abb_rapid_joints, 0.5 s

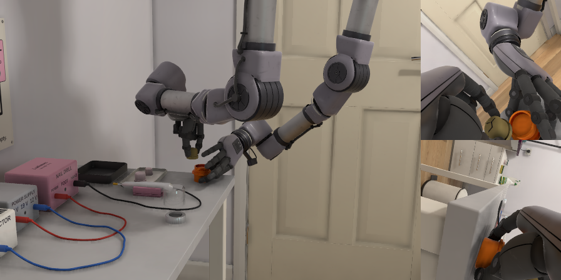R joints 1 -8 48 -111 75 -21, 352 72 17, 55 73 -41, -79 62 4, 68, tips 20 37 125, 24 86 126, 5 153 102, -20 145 97, -43 116 92. L joints -6 4 95 -140 77 106, 362 92 81, 0 0 -100, -34 94 0, 11, tips 14 -27 124, 22 -63 125, 5 -43 70, -11 -40 62, -27 -38 56. Torso joints 639. Base. Camera -679 1114 455, 67 -70 -23, -72 -69 0
T_ROB_R: MoveAbsJ [1.4,-7.7,48.0,-110.8,75.2,-20.9], vmax, fine, tool0;
T_ROB_R: g_MoveTo 68.0;
T_ROB_R: Set_thumb [19.8,36.5,125.2];
T_ROB_R: Set_index [24.0,86.0,125.8];
T_ROB_R: Set_middle [5.0,153.1,101.8];
T_ROB_R: Set_ring [-20.1,144.6,97.4];
T_ROB_R: Set_little [-42.9,116.3,92.2];
T_ROB_L: MoveAbsJ [-6.4,3.9,94.9,-140.5,76.7,105.6], vmax, fine, tool0;
T_ROB_L: g_MoveTo 11.1;
T_ROB_L: Set_thumb [14.0,-27.1,123.7];
T_ROB_L: Set_index [21.9,-63.0,125.1];
T_ROB_L: Set_middle [5.0,-43.5,69.6];
T_ROB_L: Set_ring [-11.4,-40.5,61.7];
T_ROB_L: Set_little [-27.1,-37.7,56.0];
Set_torso [639.3];
Set_base [0.0,0.0,0.0];

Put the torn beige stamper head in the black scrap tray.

T_ROB_R: MoveAbsJ [1.4,-7.7,48.0,-110.9,75.2,-21.0], vmax, fine, tool0;
T_ROB_R: g_MoveTo 53.3;
T_ROB_R: Set_thumb [22.3,55.5,119.0];
T_ROB_R: Set_index [22.4,66.2,124.1];
T_ROB_R: Set_middle [5.0,152.5,102.4];
T_ROB_R: Set_ring [-19.8,144.6,97.5];
T_ROB_R: Set_little [-43.4,117.0,91.4];
T_ROB_L: MoveAbsJ [5.1,12.2,81.8,-135.2,67.6,116.9], vmax, fine, tool0;
T_ROB_L: g_MoveTo 0.0;
T_ROB_L: Set_thumb [16.4,-38.5,120.8];
T_ROB_L: Set_index [21.0,-52.6,121.7];
T_ROB_L: Set_middle [5.0,-43.5,64.7];
T_ROB_L: Set_ring [-11.5,-41.5,57.1];
T_ROB_L: Set_little [-27.2,-38.8,52.8];
